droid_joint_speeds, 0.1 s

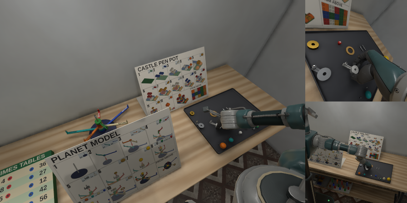R joints 66 87 -118 103 21 -49 119, 350 -524 20, -1 0 -100, 53 -85 -1, 22, tips 15 28 124, 24 64 126, 6 66 125, -10 41 57, -22 41 51. Torso joints 745. Base. Head -24 50. Camera 122 -37 702, 59 -26 -77, -41 -91 0

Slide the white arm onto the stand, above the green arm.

[0.13, 0.23, 0.14, 0.24, 0.18, -0.13, -0.33, 0.92, 0.000, 0.000, 0.000, 0.000, 0.000, 0.000, 0.000, 0.000, 0.000, 0.004, 0.017, -0.008, 0.000, 0.000, 0.000, 0.001, 0.000, 0.000, 0.00, 0.00, 0.00]
